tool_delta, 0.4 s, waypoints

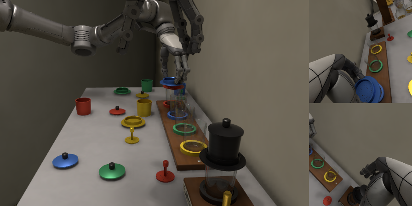R 4 48 450, 0 100 0, 96 0 29, 104, tips 9 -10 133, 25 112 135, 7 113 135, -11 113 131. L 63 194 837, -1 100 0, -60 -1 80, 53, tips 13 -14 134, 25 -82 135, 7 -84 135, -11 -46 61. Camera 344, 1 32 95, 100 -2 0

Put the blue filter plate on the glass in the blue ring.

R500500500 L496465523501499500485t500486499i499509499m500505499r500500500
